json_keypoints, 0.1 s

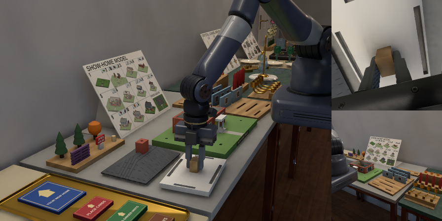R 305 468 41, 0 1 -100, -99 -10 0, 24. Base. Camera -65 1354 509, 44 -84 -30, -89 -46 -1
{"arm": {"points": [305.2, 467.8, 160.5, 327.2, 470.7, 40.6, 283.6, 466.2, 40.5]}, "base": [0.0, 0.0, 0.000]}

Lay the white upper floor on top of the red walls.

{"arm": {"points": [305.0, 467.5, 164.6, 315.5, 469.3, 44.7, 295.2, 467.2, 44.6]}, "base": [0.1, 0.0, 0.000]}
